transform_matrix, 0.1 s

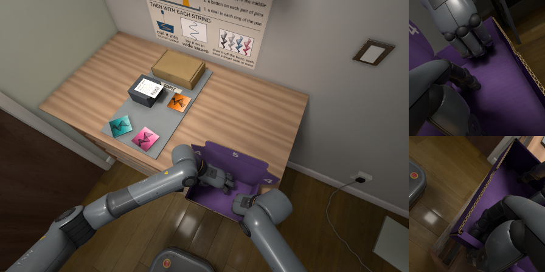R 504 -173 896, -1 -37 -93, 7 93 -37, 14, tips 17 35 122, 25 64 124, 6 67 124, -14 65 120. L 556 -29 877, -5 -3 -100, -14 99 -3, 90, tips 16 7 124, 28 -93 126, 6 -105 123, -17 -97 121. Base. Camera 403 -69 1636, 41 19 -89, 36 -93 -3
right matrix: -0.998 0.069 -0.013 0.504 0.069 0.925 -0.374 -0.173 -0.014 -0.374 -0.928 0.896; gripper: 0.014; thumb: 0.017 0.035 0.122; index: 0.025 0.064 0.124; middle: 0.006 0.067 0.124; ring: -0.014 0.065 0.120
left matrix: -0.988 -0.143 -0.050 0.556 -0.142 0.989 -0.033 -0.029 0.054 -0.026 -0.998 0.877; gripper: 0.090; thumb: 0.016 0.007 0.124; index: 0.028 -0.093 0.126; middle: 0.006 -0.105 0.123; ring: -0.017 -0.097 0.121
base: 0.000 0.000 0.000

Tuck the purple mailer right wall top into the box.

right matrix: -0.997 0.070 -0.020 0.507 0.072 0.923 -0.378 -0.174 -0.008 -0.379 -0.925 0.891; gripper: 0.000; thumb: 0.020 0.056 0.114; index: 0.024 0.052 0.121; middle: 0.006 0.060 0.122; ring: -0.014 0.062 0.120
left matrix: -0.987 -0.146 -0.071 0.556 -0.145 0.989 -0.023 -0.026 0.073 -0.012 -0.997 0.857; gripper: 0.075; thumb: 0.017 -0.011 0.126; index: 0.027 -0.088 0.126; middle: 0.006 -0.094 0.125
